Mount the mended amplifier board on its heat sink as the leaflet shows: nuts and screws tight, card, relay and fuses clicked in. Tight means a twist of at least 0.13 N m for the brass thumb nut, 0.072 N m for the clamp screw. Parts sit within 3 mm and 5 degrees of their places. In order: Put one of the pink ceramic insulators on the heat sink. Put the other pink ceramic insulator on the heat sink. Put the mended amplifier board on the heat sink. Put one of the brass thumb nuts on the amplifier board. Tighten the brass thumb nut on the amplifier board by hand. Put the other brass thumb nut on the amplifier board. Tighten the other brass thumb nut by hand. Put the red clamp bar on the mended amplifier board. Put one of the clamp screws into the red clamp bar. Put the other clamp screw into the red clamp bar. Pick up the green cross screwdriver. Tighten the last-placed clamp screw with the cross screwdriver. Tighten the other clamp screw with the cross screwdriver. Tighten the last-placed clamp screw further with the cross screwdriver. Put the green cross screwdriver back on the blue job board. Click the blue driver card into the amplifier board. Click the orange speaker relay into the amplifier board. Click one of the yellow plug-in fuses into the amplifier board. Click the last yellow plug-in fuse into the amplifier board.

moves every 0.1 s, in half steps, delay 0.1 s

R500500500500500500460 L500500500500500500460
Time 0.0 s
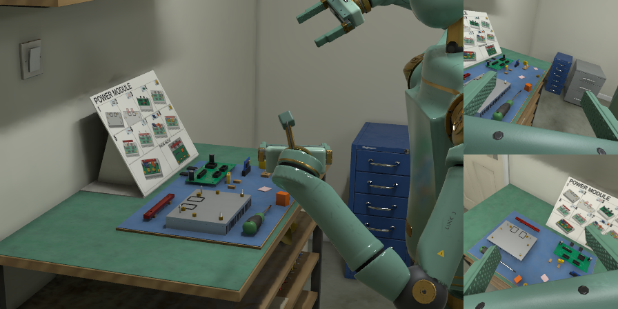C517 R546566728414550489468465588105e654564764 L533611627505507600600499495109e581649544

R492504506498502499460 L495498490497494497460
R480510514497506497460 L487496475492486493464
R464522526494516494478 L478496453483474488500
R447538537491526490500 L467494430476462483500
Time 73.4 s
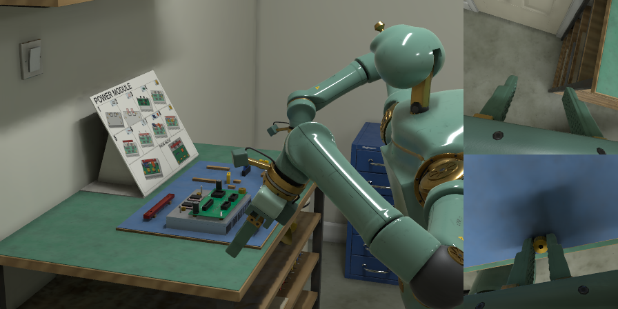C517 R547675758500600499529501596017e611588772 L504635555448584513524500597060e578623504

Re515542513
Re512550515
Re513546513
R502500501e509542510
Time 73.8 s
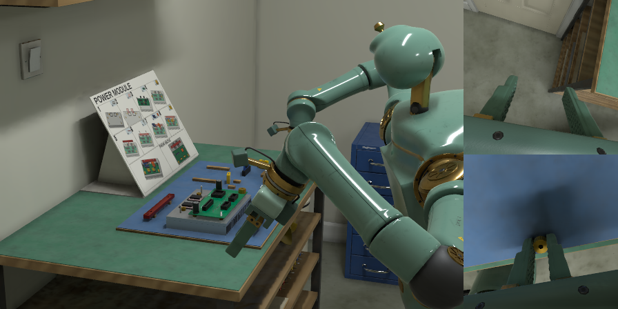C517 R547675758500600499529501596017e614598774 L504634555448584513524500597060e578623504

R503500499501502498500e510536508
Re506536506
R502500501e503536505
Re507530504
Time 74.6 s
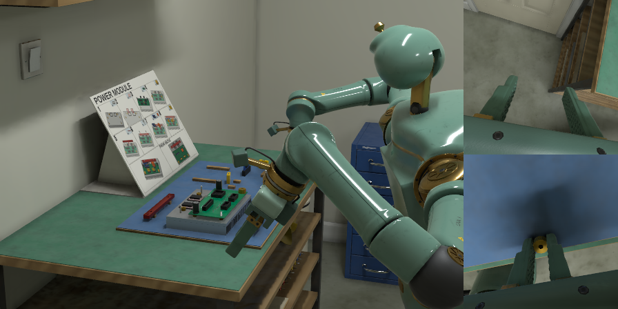C517 R547675758501600499530500595017e617610776 L504635555448584513524500597060e578623504

R495456490500490500500e497504501
R487444477500476500500e480512504
R476450458500460500500
R467470442500444500500
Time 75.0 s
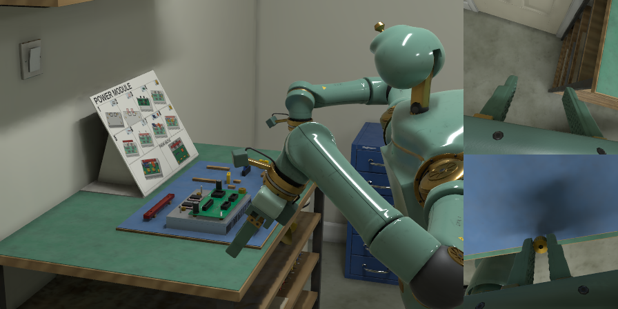C517 R545665754500600500518500598017e613612777 L504635555448584513524500597060e578622504

R462488432498434499500
R458492431498430499500
R458492431500428500500
R458492429500430500500
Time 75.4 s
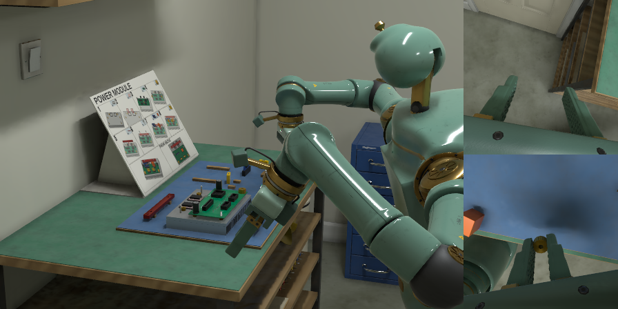C517 R536662739501600500463500593017e596617777 L504635555448584512524500597060e578622504

R458492429500432500500
R458492429498430499500
R458492431497430501500
R460492432497430501500
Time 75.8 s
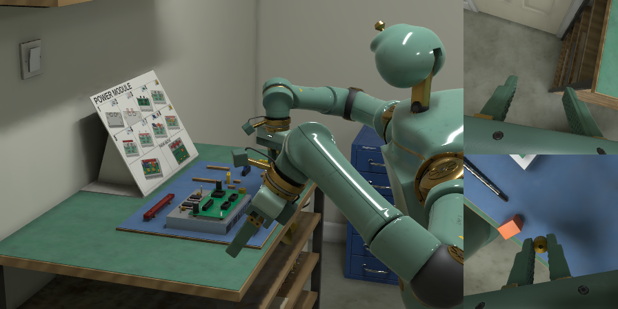C517 R528660725501600500426501567017e577621772 L504635555448584512524500597060e578622504

R460490430500430500500
R458490429500430500500
R458492429499432502500
R460492432497430501500
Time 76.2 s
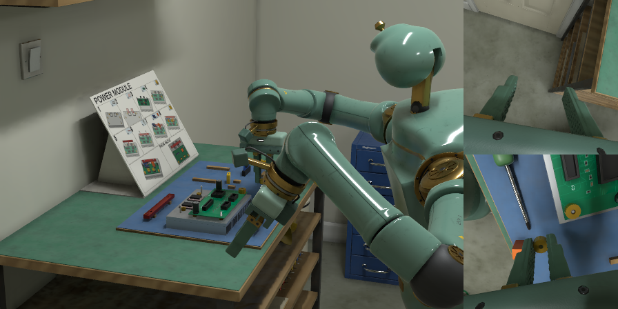C517 R519658711502600500402502522017e561621764 L504635555448584512524500597060e578622504

R460490430497430501500
R458490429497430501500
R458492429497430501500
R458492429499430502500
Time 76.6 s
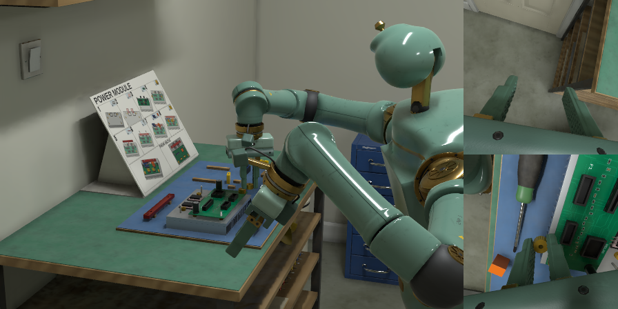C517 R510657696502600500405502470017e548617753 L504635555448584512524500597060e578622504

R458490429499430502500
R458490429500430500500
R460494432498432499500
R462500437497436501500
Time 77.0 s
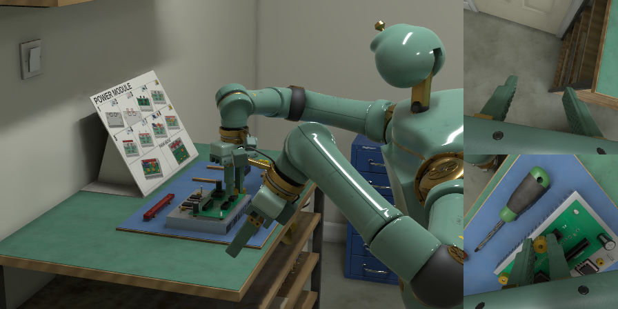C517 R500655679502600501437502423017e538611738 L504635555448584512524500597060e578622504

R472512452497450501500
R485528476499474502500
R496530492499492502500
R500516500
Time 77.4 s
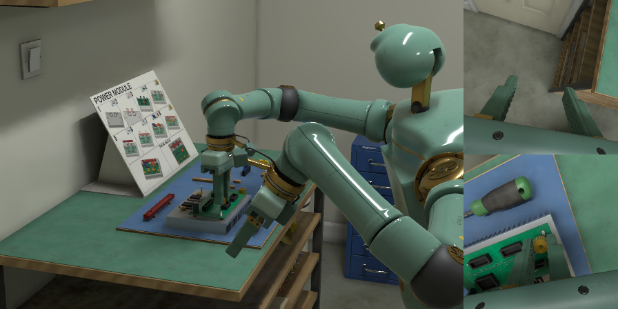C517 R496659672502600501456502410017e534612732 L503635555448584513524500597060e578622504

R500502500
hold
hold
R503504499
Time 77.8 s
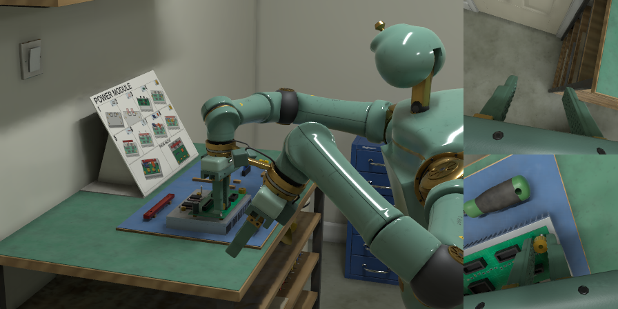C517 R496660672501600501456501410017e534613732 L504635555448584513524500597060e578622504

R501510498499498502500
R501512498
R502510501
hold
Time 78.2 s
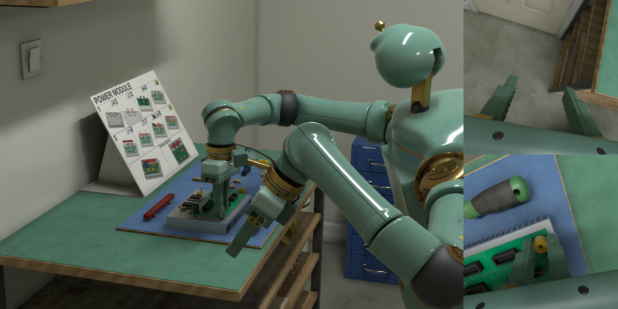C517 R496663672501600500457501410017e534614732 L504635555448584513524500597060e578622504

R500500500
hold
hold
R502504501
R502506501500508500500
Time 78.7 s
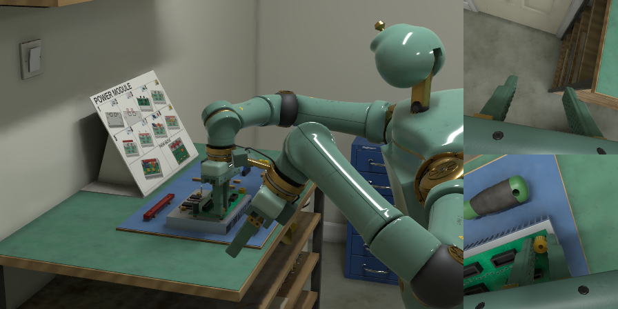C517 R496663672501600500457501410017e534615732 L504635555448584513524500597060e578622504

R502506501500544500500
R502502501500584500500e498524499
R501502503500604500500
R501502503501610498500
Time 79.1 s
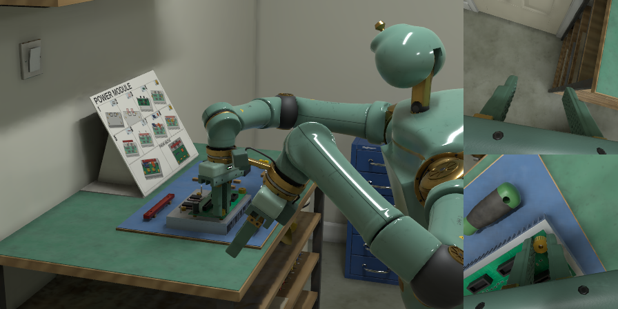C517 R496664672501600500425501434017e534618732 L504635555448584513524500597060e578623504

R501504503501610498500e499530496
R503504503501610498500
R503504505501610498500
R503504505503608499500
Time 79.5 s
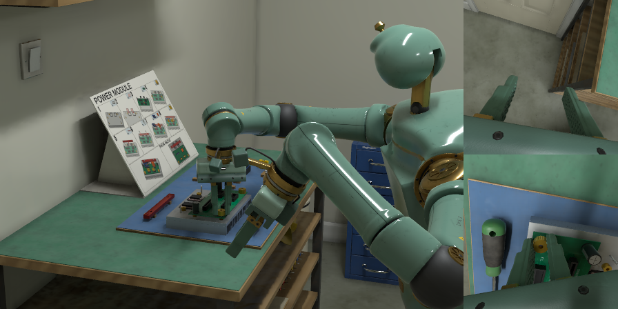C517 R496664672501600500400501508017e534624732 L504635555448584513524500597060e578623504

R503504505503610499500e500504500
R503504505501610498500
R503504505501610498500e501500503
R502504507501612498500e499494502
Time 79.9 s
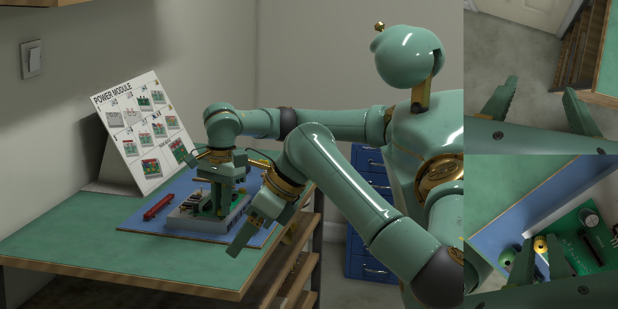C517 R496664672500600499436501577017e534625732 L504635555448584513524500597060e578623504

R502504507503610499500e501496503
R502504507503610497500
R502504507501610496500e501502503
R502504507501610498500e501496504
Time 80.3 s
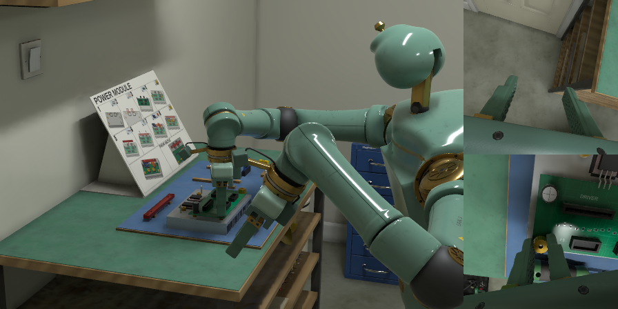C517 R496664672500600499512501599017e534625732 L504635555448584513524500597060e578623504

R502504507503610499500
R502504507503610499500e500502500
R502504507503610499500e499496502
R503504505503610497500e500494500
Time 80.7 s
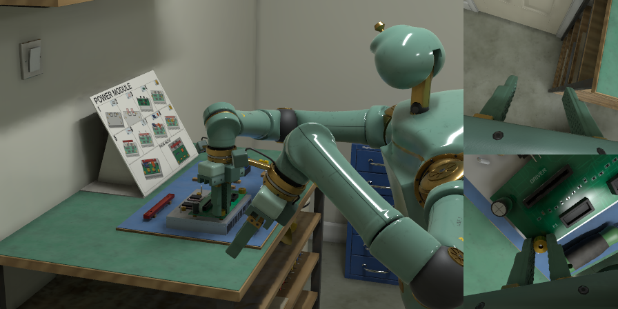C517 R496664672500600499580501560017e534625732 L504635555448584513524500597060e578623504

R503504505503610497500e500498500
R503504505503610499500e500500500
R503504505503610499500e500500500
R501504504503608499500e499498497
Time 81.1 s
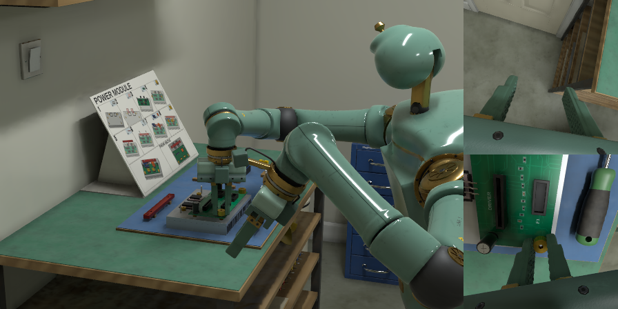C517 R496664672500600500597500475017e534625732 L504635555448584513524500597060e578623504

R501504504503608499500
R501502504501602498500
R501502504501566498500
hold
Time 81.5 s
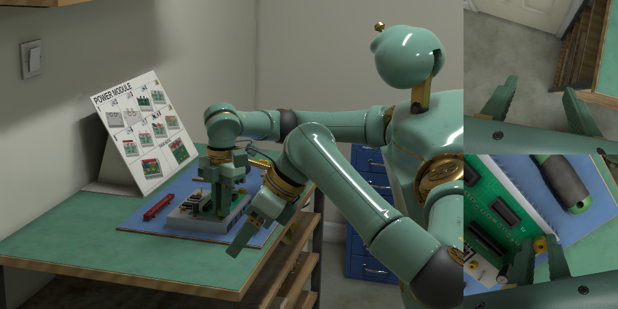C517 R496664672500600500562500422017e534627731 L504635555448584513524500597060e578623504

hold
hold
R501502503501502498510
R501502503501502498508
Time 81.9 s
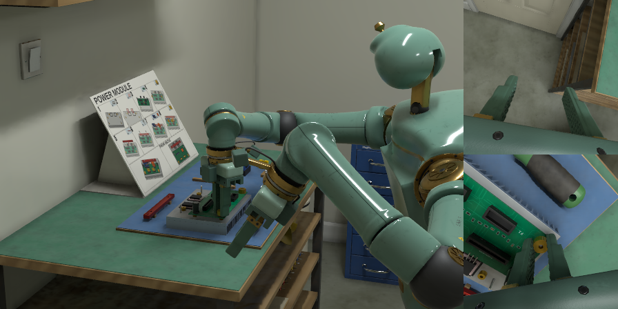C517 R496664672500600500558500419027e534627731 L504635555448584513524500597060e578623504

R501502503
hold
R502498501502476501500
R500498500499434502500
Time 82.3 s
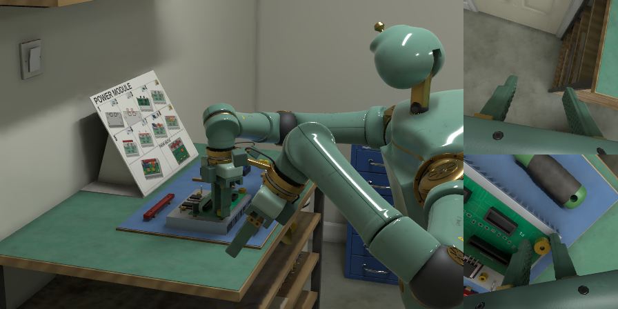C517 R496664672501600501563500423025e534626731 L504635555448584513524500597060e578623504

R501496498499404502500
R502498501499396502500
R502498501500394500500
R500500500498396499500
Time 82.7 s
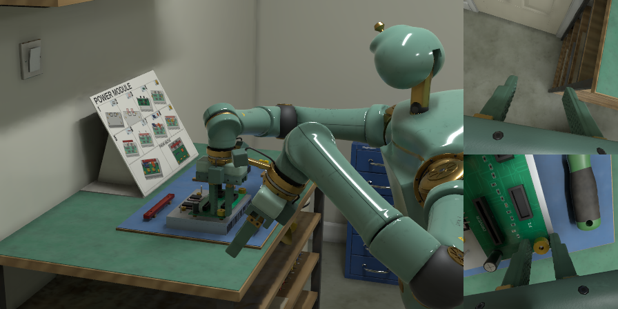C517 R496664672500600501599500485025e534621732 L504635555448584513524500597060e578623504

R500500500498394499500
R501498503500396500500
R501498503499396502500
R502498501497396501500
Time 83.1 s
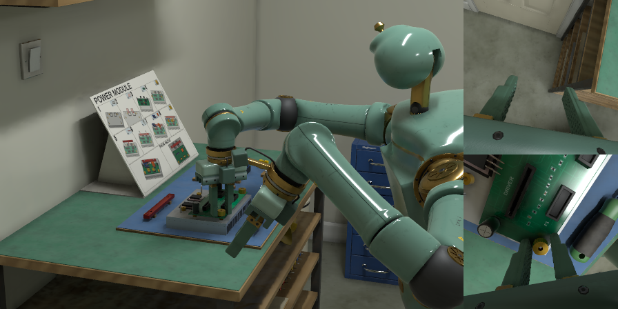C517 R496664672500600500575500566025e534616733 L504635555448584513524500597060e578623504

R500498500500394500500
R500498500500394500500
R502500501500396500500
R501498503499396502500
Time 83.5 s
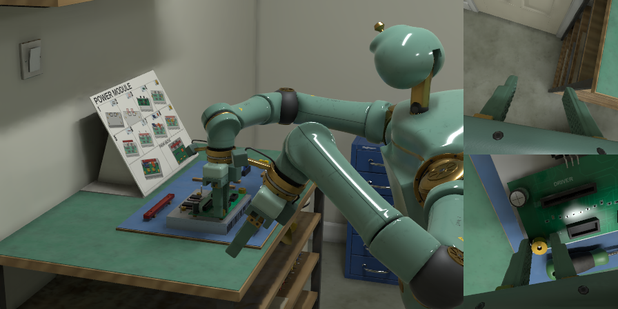C517 R496664672501600500516500599025e535612733 L504635555448584513524500597060e578623504

R500498500497396501500
R501498498498396499500
R503500499500396500500
R500498500499394502500
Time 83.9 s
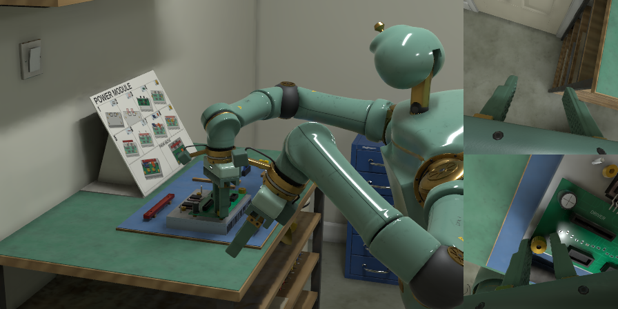C517 R496665672501600500443501582025e535608733 L504635555448584513524500597060e578623504

R501498498499394502500
R503498499500394500500
R503498499500394500500
R501496498500396500500
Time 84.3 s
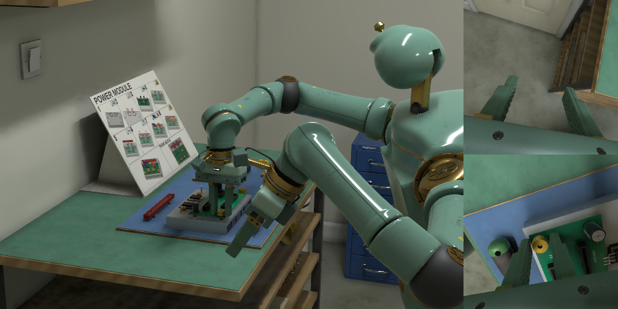C517 R496664672501600501400501509025e535604732 L504635555448584513524500597060e578623504

R501498498499396502500
R500498500500396500500
R500498500500396500500
R501496498500394500500
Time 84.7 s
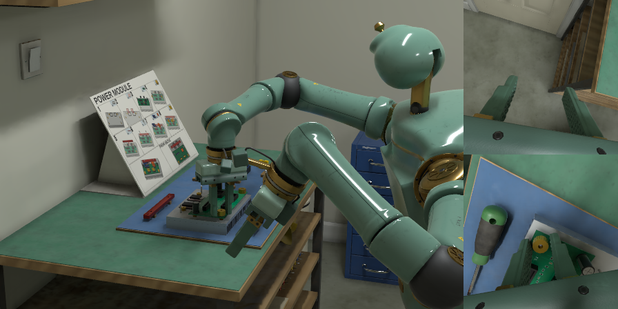C517 R496664672501600501423501437025e535601731 L503635555448584513524500597060e578623504

R503496499500394500500
R502498501500396500500
R500498500500418500500
R500498500500460500500
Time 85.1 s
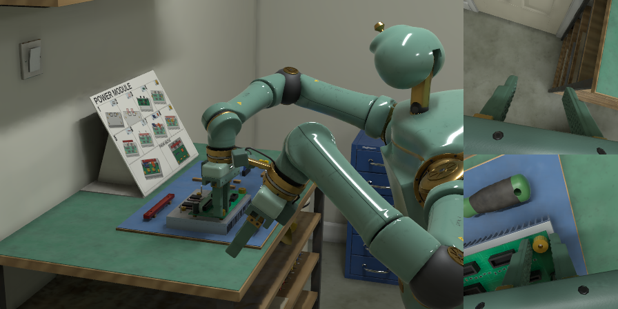C517 R496664672500600501474501404025e536599731 L504635555448584513524500597060e578623504

R502500501
hold
hold
R500498500500500500484
hold
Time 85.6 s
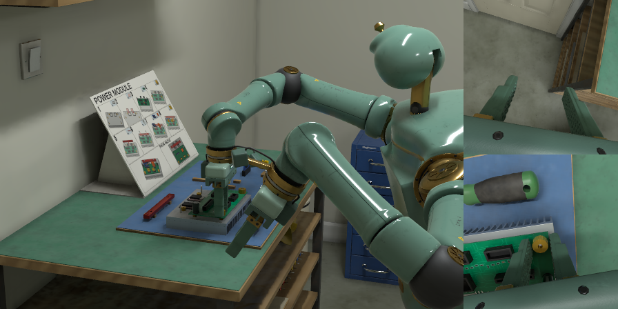C517 R496664672500600501478501402025e536599731 L504635555448584513524500597060e578623504

hold
hold
R502500501500524500500
R502500501500568500500
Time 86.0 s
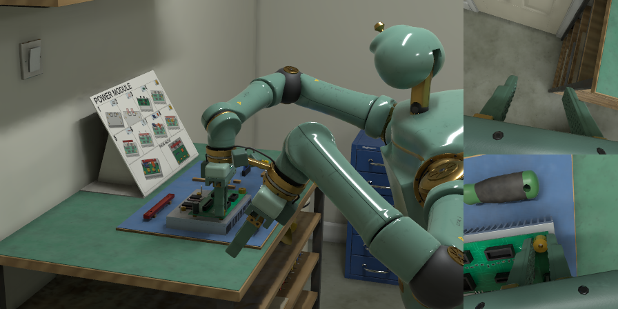C517 R496664672501600501472501404017e536599731 L504635555448584513524500597060e578623504

R502500501500600500500e498518506
R502500501500608500500
R502502501498610499500
R502502501498610499500
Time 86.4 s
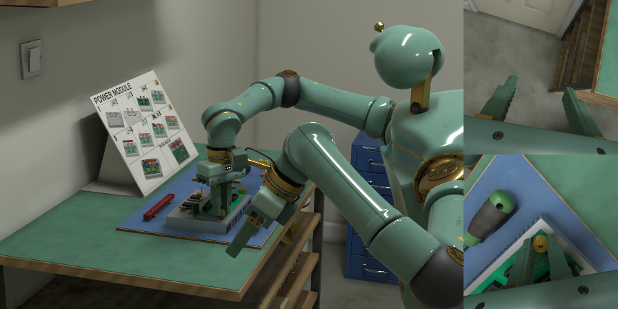C517 R496664672501600500414501450017e535602732 L504635555448584513524500597060e578623504

R502502501500612500500
R501502503501610498500
R501502503501610498500
R501504503501610498500
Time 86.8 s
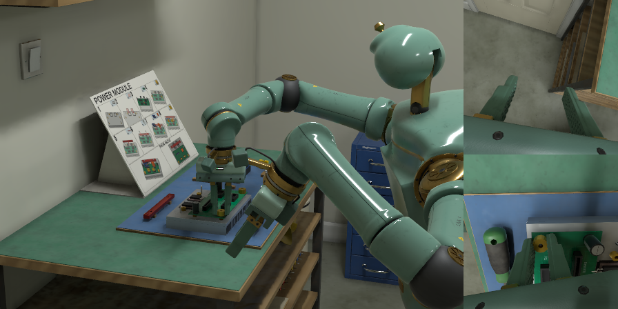C517 R496664672501600500407501538017e535605732 L504635555448584513524500597060e578623504

R501504503501610498500
R501504504501612498500
R501504504500610500500
R501504504502612501500
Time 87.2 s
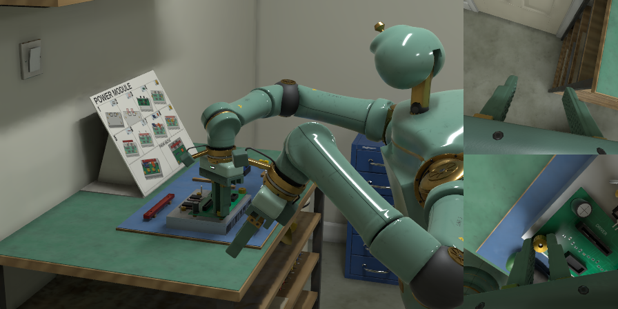C517 R496664672500600500464501593017e535608733 L504635555448584513524500597060e578623504

R501504504501610498500
R501504504501612498500
R500504506501612498500e499528502
R500504506502610501500
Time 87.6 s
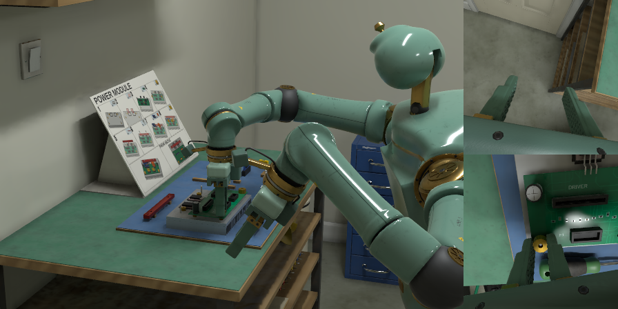C517 R496664672501600499534501594017e535613733 L504635555448584513524500597060e578623504

R501504504502612501500
R501504504503612499500
R501504504501610498500
R501504504501610498500
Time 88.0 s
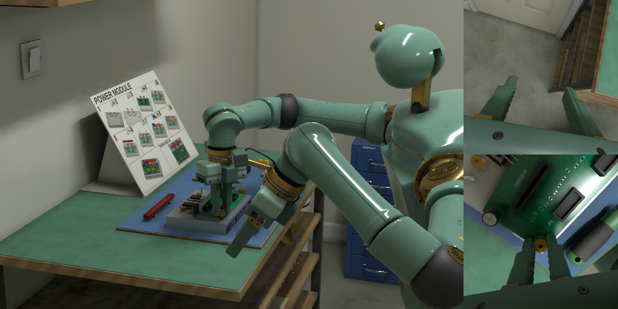C517 R496664672500600499592500540017e534617733 L504635555448584513524500597060e578623504

R501504504503612499500
R501504503503610499500
R501502503500610500500
R501502503500610500500
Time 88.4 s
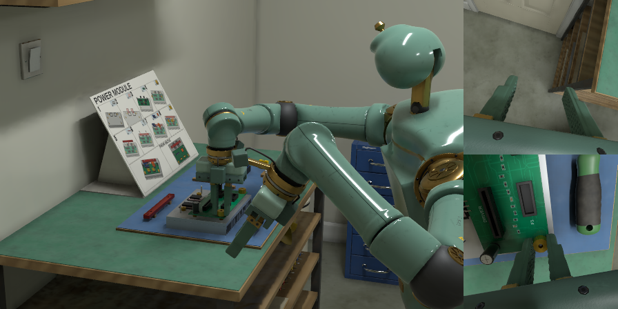C517 R496664672500600500592500461017e534622732 L504635555448584513524500597060e578623504

R501502503501586498500
R501502503501542498500
hold
hold
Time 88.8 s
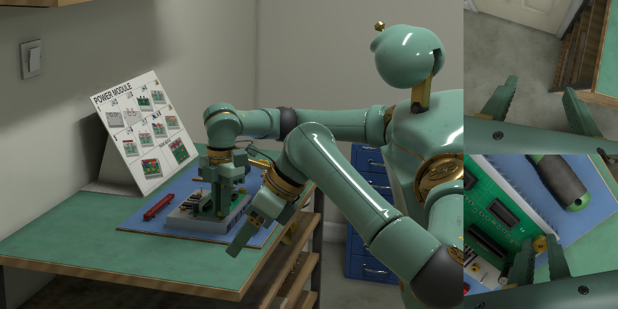C517 R496664672500600500569500428017e534624731 L504635555448584513524500597060e578623504

R501502503500500500510
R501502503500500500508
hold
hold
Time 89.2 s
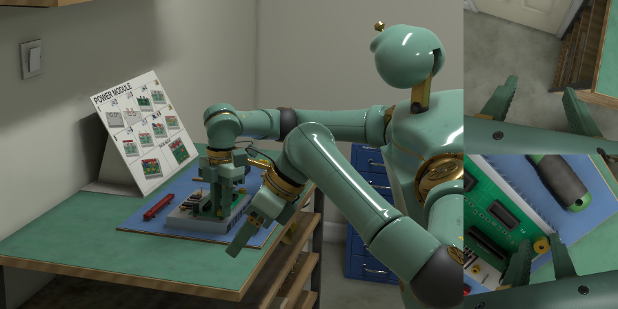C517 R495664672500600500569500428025e534625731 L503635555448584513524500597060e578623504

R503498499500492500500
R500500500500456500500
R500500500500418500500
R500498500499400502500e501484504
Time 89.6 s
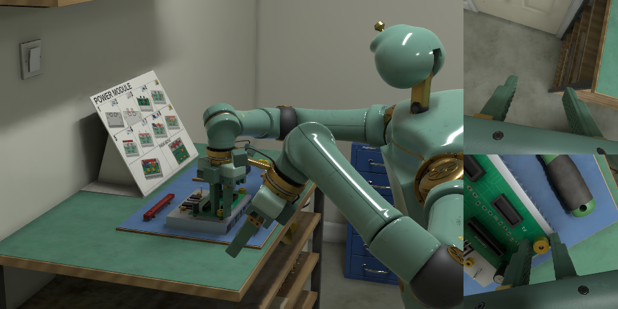C517 R495665672500600500588500452025e534623732 L503635555448584513524500597060e578623504

R502498501499394502500
R501500503500394500500
R501498503500396500500
R502498501500396500500
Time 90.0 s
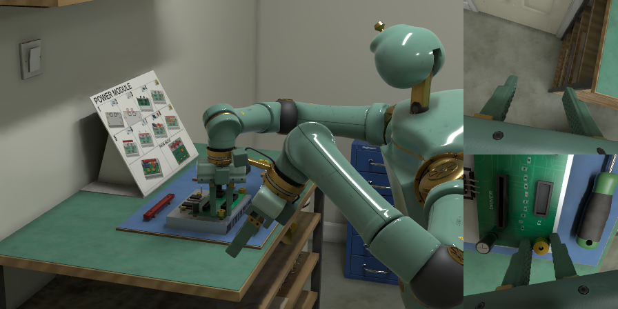C517 R496664672500600500593500537025e534618733 L504635555448584513524500597060e578623504

R502498501500396500500
R499500502500396500500
R499500502498394499500
R502498501498394499500
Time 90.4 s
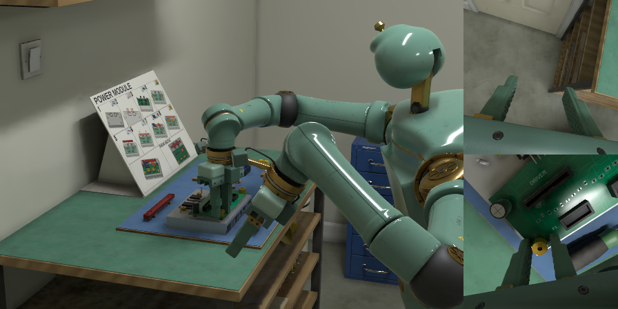C517 R495665672501600500549500587025e535614733 L504635555448584513524500597060e578623504

R502498501499396502500
R500498500499396502500
R502498501500396500500
R503498499500394500500
